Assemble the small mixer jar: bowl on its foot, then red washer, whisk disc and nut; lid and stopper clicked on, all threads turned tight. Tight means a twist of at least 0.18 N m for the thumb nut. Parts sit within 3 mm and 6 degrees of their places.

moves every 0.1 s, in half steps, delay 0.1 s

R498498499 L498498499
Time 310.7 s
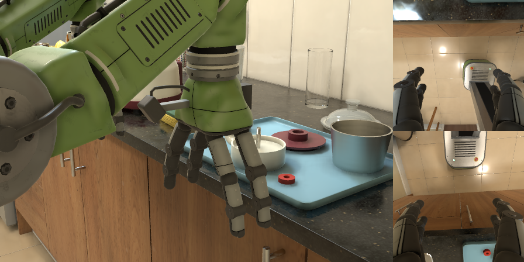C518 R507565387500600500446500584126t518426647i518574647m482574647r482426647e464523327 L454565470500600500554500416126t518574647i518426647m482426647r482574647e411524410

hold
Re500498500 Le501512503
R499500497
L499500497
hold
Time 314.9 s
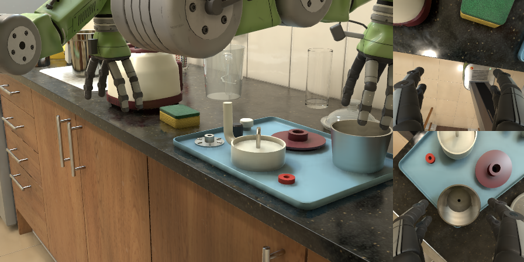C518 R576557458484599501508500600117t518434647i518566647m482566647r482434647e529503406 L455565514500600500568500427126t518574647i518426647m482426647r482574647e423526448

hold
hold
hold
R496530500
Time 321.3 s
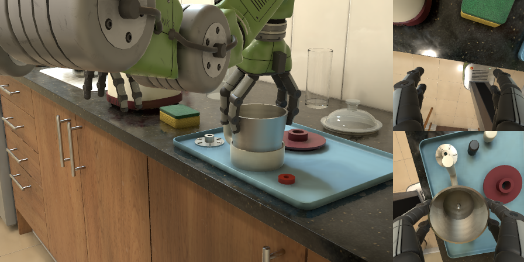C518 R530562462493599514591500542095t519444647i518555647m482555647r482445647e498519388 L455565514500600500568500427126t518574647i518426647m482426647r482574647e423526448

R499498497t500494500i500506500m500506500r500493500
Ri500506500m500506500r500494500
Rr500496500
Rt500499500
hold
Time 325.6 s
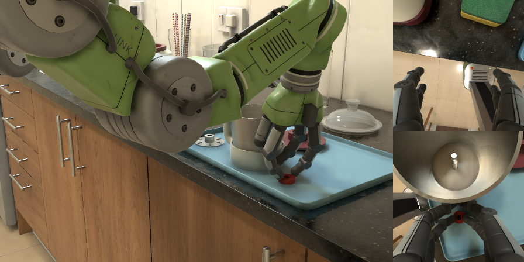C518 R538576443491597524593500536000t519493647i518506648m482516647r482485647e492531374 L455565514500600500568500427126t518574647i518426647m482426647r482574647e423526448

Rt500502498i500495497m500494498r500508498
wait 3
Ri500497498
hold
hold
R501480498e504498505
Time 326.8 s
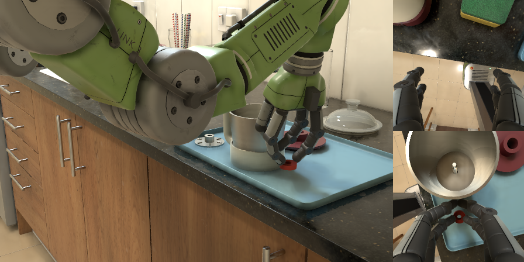C518 R539564443491597524593500537000t519493646i518506646m482516647r482486647e494525376 L455565514500600500568500427126t518574647i518426647m482426647r482574647e423526448

R481392531499494502500e527454535
R470438565499494502500
R460492592500494500500
R459520589
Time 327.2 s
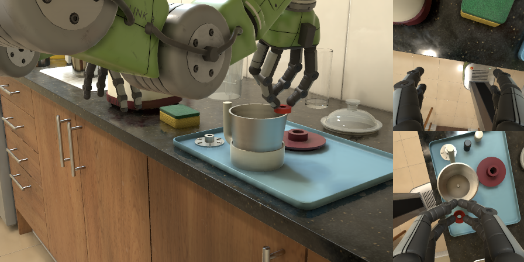C518 R534547453489597523591500541000t519493646i518506646m482516647r482486647e498519385 L454565514500600500568500427126t518574647i518426647m482426647r482574647e423527448

R468524569502498501500
R481516535
hold
R497500496
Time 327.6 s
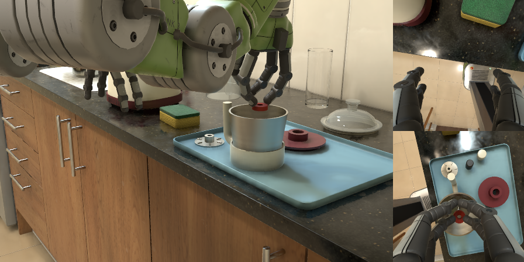C518 R528551466489597523591501542000t519493646i518506646m482516647r482486647e499520390 L455565514500600500568500427126t518574647i518426647m482426647r482574647e423527448

hold
hold
hold
hold
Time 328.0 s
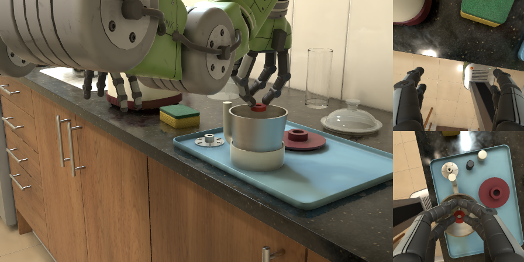C518 R528551466489597523591500542000t519493646i518506646m482516647r482486647e499520390 L455565514500600500568500427126t518574647i518426647m482426647r482574647e423527448

hold
hold
R499520497
R499538497
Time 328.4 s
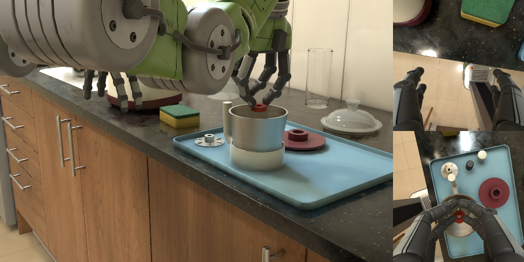C518 R528551466489597524591500542000t519493646i518506646m482516647r482486647e499521389 L455565514500600500568500427126t518574647i518426647m482426647r482574647e423527448

R499542497
R498534499
R498530499
R499526497
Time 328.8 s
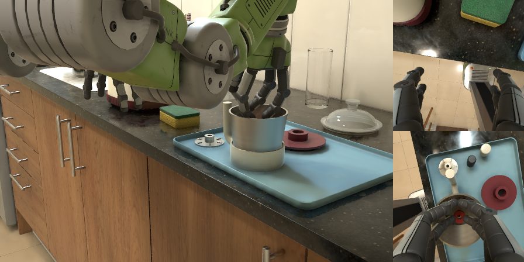C518 R528560466489597523591501542000t519493646i518506646m482516647r482487647e498525388 L455565514500600500568500427126t518574647i518426647m482426647r482574647e423527448

R499514497
R499504497
hold
hold
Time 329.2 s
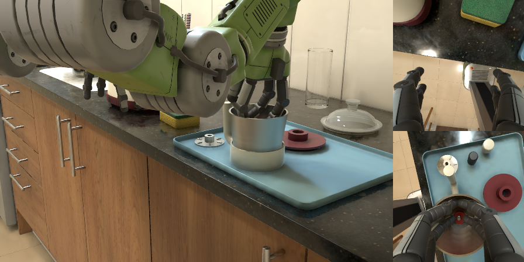C518 R528563466489597523591500542000t519493646i518506646m482516647r482487647e498526388 L455565514500600500568500427126t518574647i518426647m482426647r482574647e423527448

hold
Rt500499500i500500499m500496499r500504498
Rt500494500i500506500m500499499r500500499
Rt500491501i500510501m500501500r500497500
Ri500510501r500496500
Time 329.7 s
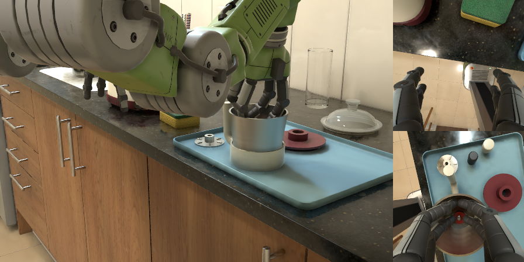C518 R528563466489597523591500542003t519489646i518508646m482516646r482486647e498526388 L455565514500600500568500427126t518574647i518426647m482426647r482574647e423527448

hold
Ri500506501
Ri500507501
Ri500507501r500497500
Ri500508501
Rr500496500
Ri500509502r500495501
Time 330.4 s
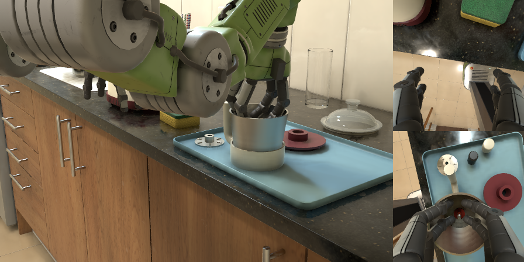C518 R528563465489597523591500542014t519484647i518513645m482517647r482486646e498526388 L455565514500600500568500427126t518574647i518426647m482426647r482574647e423527448

Ri500510502
R498496499r500494501
R495472504501498498500i500511503e504496509
R489446512r500493502
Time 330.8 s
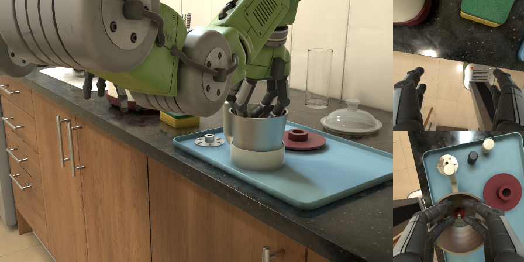C518 R528561466489597523590500543019t519484647i518518647m482517647r482483646e498526388 L455565514500600500568500427126t518574647i518426647m482426647r482574647e423527448

R469438538501496498500r500496501
R445444566500494500500t500498500i500501500m500501500r500500501
R428464584500492500500i500497499r500502500
R424486591500490500500i500495498r500502499
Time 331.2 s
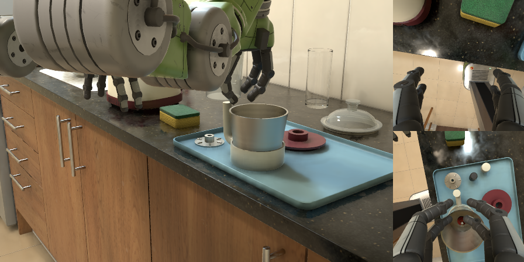C518 R518550478488597523589500546025t519482647i518523648m482517647r482480647e499519398 L455565514500600500568500427126t518574647i518426647m482426647r482574647e423527448

R431520583500488500500i500495499m500501500r500502499
R442548571502490501500e490520549 Le500498500
R464566542502492501500
R485564515503494499500
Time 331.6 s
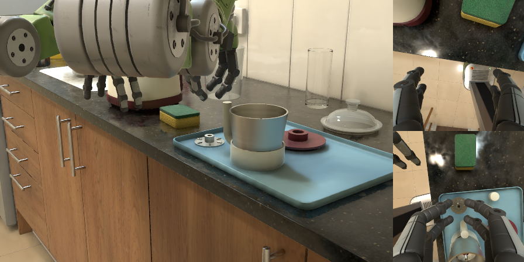C518 R506558493487597521585501553021t519482647i518519647m482518647r482482647e497520409 L454565514500600500568500427126t518574647i518426647m482426647r482574647e423527448

R498540499
hold
R500500496502500501500
hold
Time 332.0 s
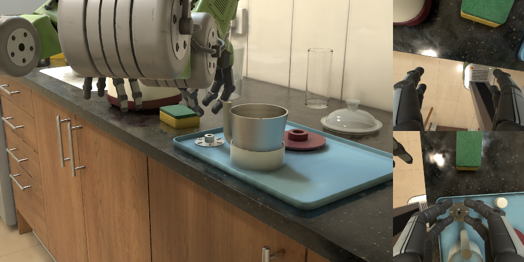C518 R505563494486597522584500554021t519482647i518518647m482518647r482482647e496523408 L455565514500600500568500427126t518574647i518426647m482426647r482574647e423526448

hold
R505528496
R506554492
R505556491
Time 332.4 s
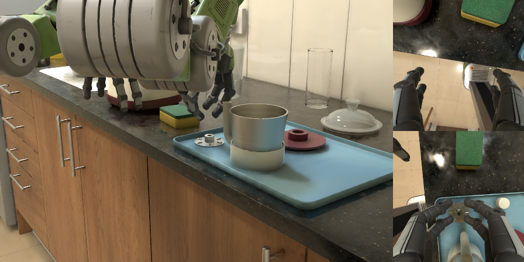C518 R506569493486597521584500554021t519482647i518518647m482518647r482482647e496526407 L454565514500600500568500427126t518574647i518426647m482426647r482574647e423526448

R503538495
R501520498
hold
hold
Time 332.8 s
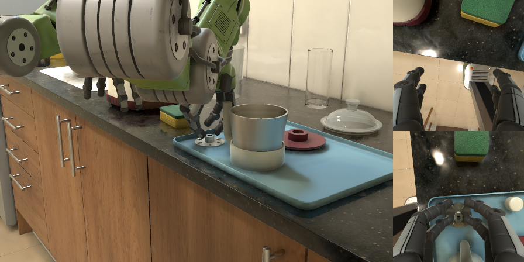C518 R506575493486597522584500554021t519482647i518518647m482518647r482482647e496528406 L454565514500600500568500427126t518574647i518426647m482426647r482574647e423526448

Rt500504500i500497500m500497500r500503500
Rt500506500i500494500m500495500r500505500
Rt500506500m500495500
Rt500506500i500494500m500495500r500505500
Rt500506500i500494500m500495500r500505500
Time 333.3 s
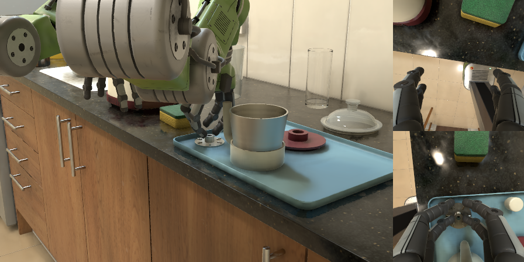C518 R506575493486597522584500554010t519488647i518513647m482514647r482486647e496528406 L454565514500600500568500427126t518574647i518426647m482426647r482574647e423526448

R499500497t500506500i500494500m500499500r500500499
Rt500506500i500494500r500499500
Rt500502499i500498499m500497499r500503499
Rt500505498i500493497m500491497r500509498
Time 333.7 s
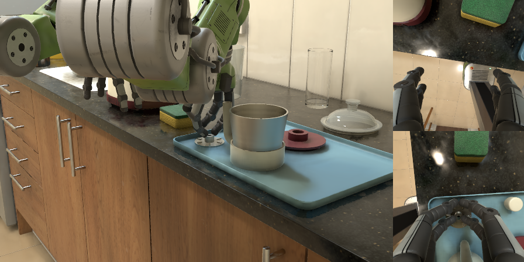C518 R506575493486597522584500554000t519494647i518508647m482512647r482487646e496528406 L454565514500600500568500427126t518574647i518426647m482426647r482574647e423526448

hold
Rt500504498i500494498m500493498r500507498
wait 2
R499482497
R499458497500498500500
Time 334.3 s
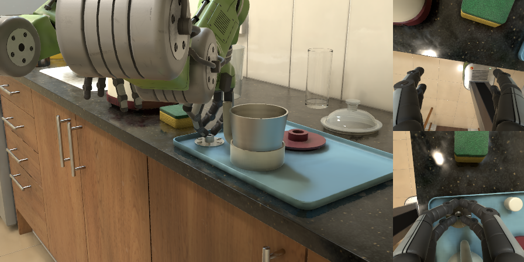C518 R506574493486597522584500554000t519495646i518507647m482511647r482488647e496527406 L454565514500600500568500427126t518574647i518426647m482426647r482574647e423526448

R501424498500490500500t500503499i500495498
R499400497500482500500i500496498
R502384496500472500500
R505380491500464500500e515436531
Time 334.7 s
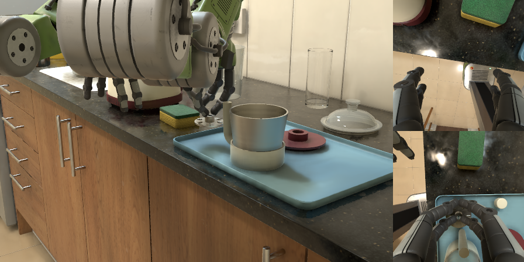C518 R506558493485597521579500561000t519494647i518507647m482511647r482488647e498518409 L455565514500600500568500427126t518574647i518426647m482426647r482574647e423526448

R517384477500460500500
R530402457500458500500t500502499
R547450430499456502500
R561498410497456501500
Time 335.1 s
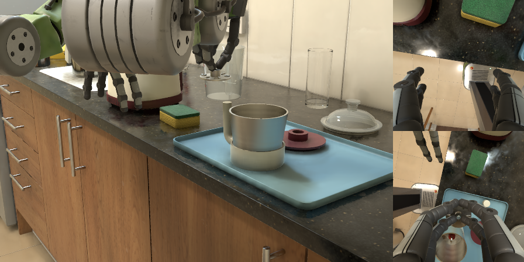C518 R510536487479597516558499581000t519494647i518507647m482511647r482488647e501506408 L454565514500600500568500427126t518574647i518426647m482426647r482574647e423526448

R564536405497460501500t500502498
R558554413498464499500
R546556431498474499500
R533546450497484501500
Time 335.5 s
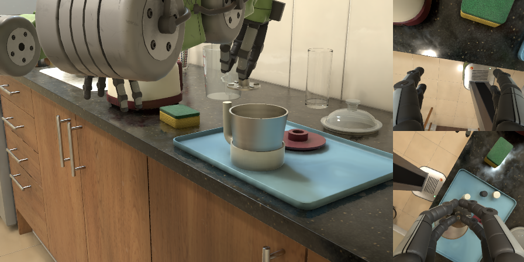C518 R523544469476597510534499594000t519494646i518507646m482511647r482488647e504510398 L455565514500600500568500427126t518574647i518426647m482426647r482574647e423526448

R518526471497492501500
hold
hold
hold
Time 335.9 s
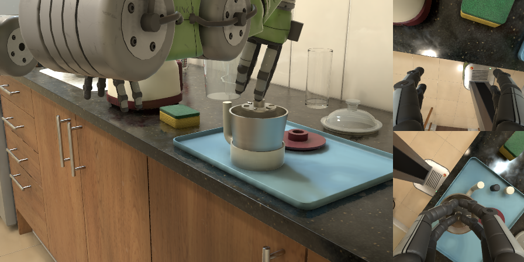C518 R526548464475597507529500596000t519494646i518507646m482511647r482488647e504512396 L455565514500600500568500427126t518574647i518426647m482426647r482574647e423526448

hold
R499524497
R499546497
R499550497e497530494
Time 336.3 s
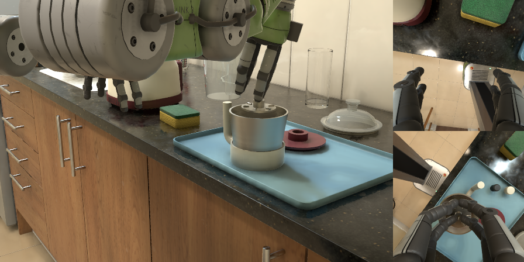C518 R526552464475597507529501596000t519494646i518507646m482511647r482488647e504516396 L454565514500600500568500427126t518574647i518426647m482426647r482574647e423526448

R498538499e495516493
R499532497e497510494
R499528497e497508494
R499516497
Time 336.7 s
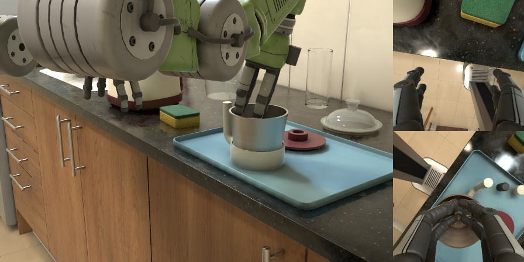C518 R526560464475597507529500596000t519494646i518507646m482511647r482488647e503518395 L455565514500600500568500427126t518574647i518426647m482426647r482574647e423526448

hold
hold
hold
Rt500500499i500499499m500496498r500505498
Rt500495500i500505500m500500499r500501499
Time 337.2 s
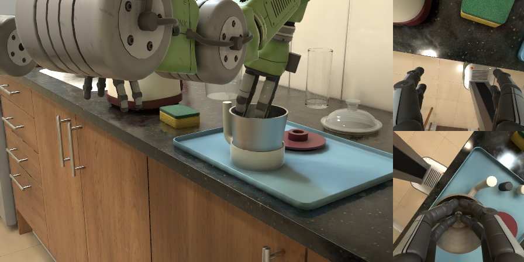C518 R526562464475597507529500596000t519494646i518507646m482511647r482488647e503518395 L455565514500600500568500427126t518574647i518426647m482426647r482574647e423526448

Rt500492501i500508501m500503500r500498500
Rm500503500r500497500
hold
Ri500503500
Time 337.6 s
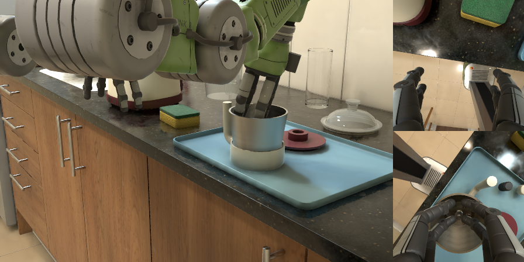C518 R526562464475597507529500596012t519486647i518513647m482514647r482486647e503518395 L455565514500600500568500427126t518574647i518426647m482426647r482574647e423526448

Ri500502500
R498500499
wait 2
R498474504i500502500 L519498490t500497500i500503500m500503500r500497500
R497450514501494498500 L543496480t500492500i500509500m500509500r500491500
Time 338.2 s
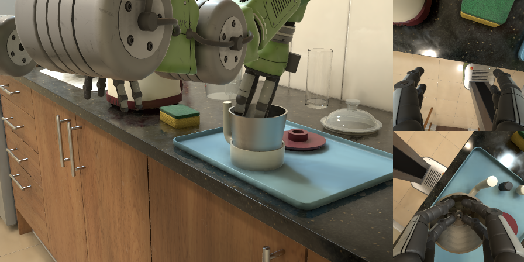C518 R526562464475597507529500596012t519486647i518514646m482514647r482486647e503517395 L455565514500600500569500427126t518574647i518426647m482426647r482574647e423526448

R495442543501470494500 L566496469t500488500i500512500m500512500r500488500
R493452569499442488500t500498500i500502500m500503500r500498500 L582494465501502498500t500489500i500511500m500511500r500489500
R493476580499424486500t500496500i500503500m500504500r500496500e512454588 L590494462503510495500t500492500i500511500m500511500r500489500
R493502578501416485500e502466578 L589496461507520490500t500494500i500511500m500511500r500489500e506500501
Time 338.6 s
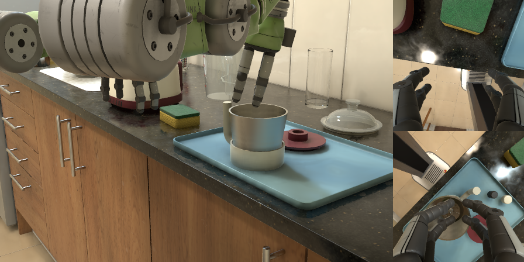C518 R525551474479598501500499600015t519485647i518516647m482515647r482485647e506507409 L470564507500600501568501426106t518561647i518439647m482439647r482561647e426524449

R491520568504412484500 L572496466509526487500t500495500i500511500m500511500r500489500
R491530559508410484500r500499500e489512551 L551494473508526484500t500495500i500511500m500511500r500489500e500506496
R491540556513410484500 L526494482506516489500t500493500i500511500m500511500r500489500
R492546557514414487500 Lt500492500i500511500m500511500r500489500
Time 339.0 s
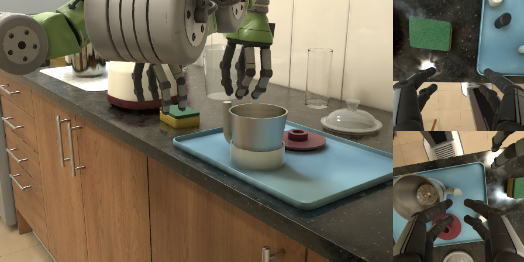C518 R524556489492600494440500580021t519482647i518518647m482518647r482482647e504508422 L484563502509599506554500416086t518554647i518452647m482452647r482548647e426525447

R495548552512430490500 Lt500491500i500512500m500512500r500488500
R497542544510448494500 L500500500t500491500i500512500m500512500r500488500
R498526524507470495500 Lt500491500i500512500m500512500r500488500
R502510505 Lt500492500i500512500m500512500r500488500
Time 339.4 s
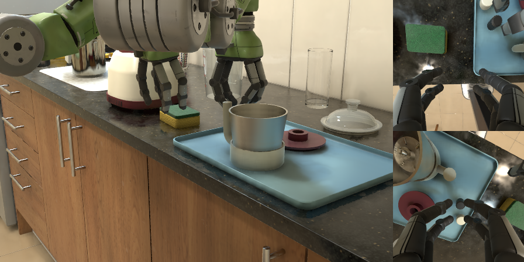C518 R523565500500600499410500544021t519482647i518518647m482518647r482482647e503514427 L485563502510599506553500415062t518543647i518466647m482466647r482534647e426525447

Lt500489500i500505500m500505500r500494500
Lt500488500i500506500m500506500r500494500
Lt500488500
Lt500498499i500505499m500505499r500495499
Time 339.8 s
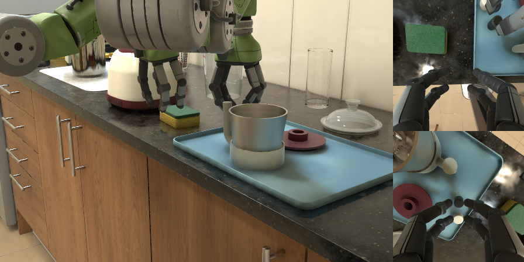C518 R524566500501600500410501543021t519482647i518518647m482518647r482482647e503515426 L484563501510599506553500415040t518530647i518474647m482474647r482525647e426525447

Lt500495498i500510497m500510497r500490497
Lt500499500i500501500m500501500r500499500
R499514497e502498501 Lt500494499i500504499m500504499r500496499e504514505
R497540496 Lt500493499i500506498m500506498r500494498
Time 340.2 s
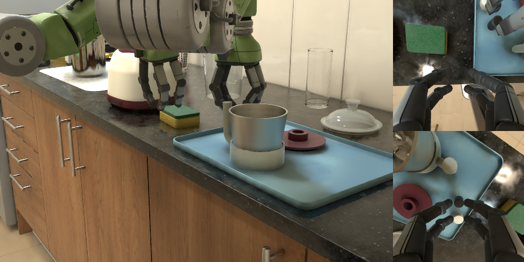C518 R524566500501600500410501543021t519482647i518518647m482518647r482482647e503514426 L485563502510599506553500416029t518525646i518480646m482480646r482519646e426526447

R497554496 Lt500498501i500497501m500497501r500503501
R497546496502500501500
R499530497 Lt500502501
hold
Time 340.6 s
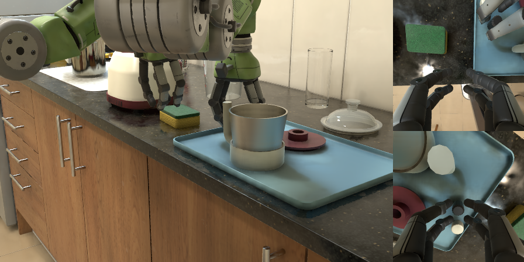C518 R523576500500600500410500543021t519482647i518518647m482518647r482482647e503518426 L485563502510599506553500416028t518523647i518479646m482479646r482521646e426527447

R499502497
R499498497500500500500
Rt500506500i500495500m500494500r500505500
hold
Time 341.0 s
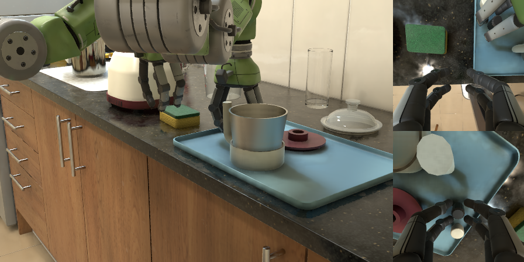C518 R523577500500600500410500543020t519482647i518518647m482518647r482482647e503518426 L484563501510599506553500415029t518523647i518477647m482477647r482522647e426527447

Ri500495500m500494500r500505500
Rt500506500i500495500m500494500r500505500
Rt500505500i500495500m500494500r500505500
Rt500505500i500495500m500494500r500505500
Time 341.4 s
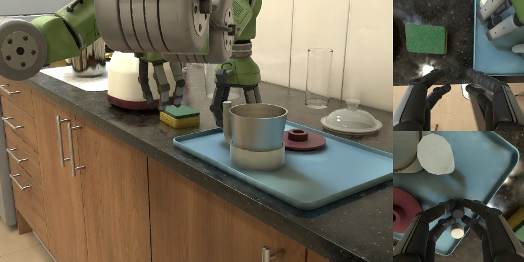C518 R523577500500600500410500543007t519490647i518512647m482511647r482488647e503518426 L485563502510599506553500415029t518523647i518477647m482477647r482522647e426527447

Rt500505500i500495500m500494500r500506500
Ri500495500m500498500r500506500
Rt500508496i500488495m500487494r500512495
Rt500525483i500465475m500463473r500535474
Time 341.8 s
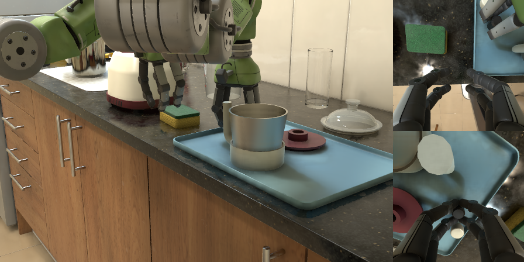C518 R523577500500600500410500543000t519494647i518508647m482507648r482493647e503518426 L484563501510599506553500415029t518523647i518477647m482477647r482522647e426527447

Rt499540467i500449450m500448448r500551449
Rt499542462i500447441m500446439r500552441
Rt499541464i500448443r500551443
Rt500537467i500449447m500448445r500550447
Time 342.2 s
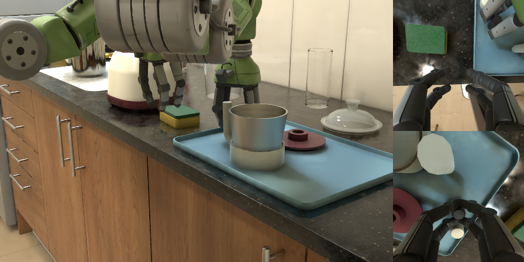C518 R523577500500600500410500543000t519499644i518505645m482504646r482496645e503518426 L485563502510599506553500415029t518523647i518477647m482477647r482522647e426527447

Rt500533474i500453457m500452455r500546457
Rt500529479i500457465m500456463r500542465
Rt499529479
Ri500456464
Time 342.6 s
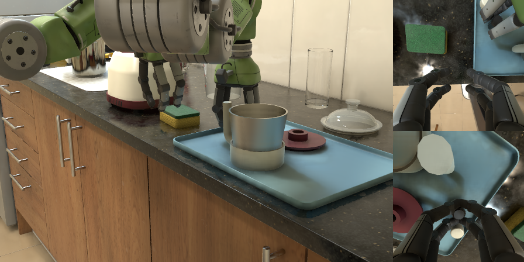C518 R523577500500600500410500543000t519498644i518506646m482504646r482496645e503518426 L484563501510599506553500415029t518523647i518477647m482477647r482522647e426527447

hold
R501488494 L511498492505516491500
R501466489500496500500 L531500485510546476500
R501442480500474500500i500456463 L543500480514570460500
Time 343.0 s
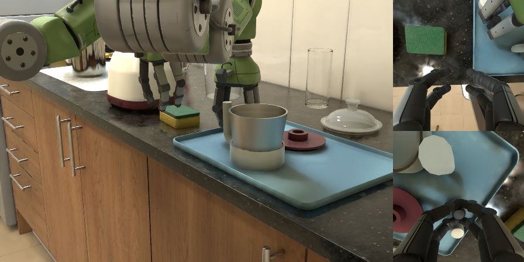C518 R523575500500600500410500543000t519499644i518506646m482504646r482496645e503517425 L487563501515599507546500411029t518523647i518477647m482477647r482522647e424530446

R503424470500438500500t499530477i500454459m500454459r500544461 L543498480511582449500
R505420462500410500500t499531474i500450451m500452452r500547455 L540498480504586446500
R506428463498398499500t499534470i500448444m500449445r500549448e505498487 L540498485496588444500e499512502
R508440464497396501500t499535468i500446439m500448441r500550444e504484488 L542500489486590445500e531508557
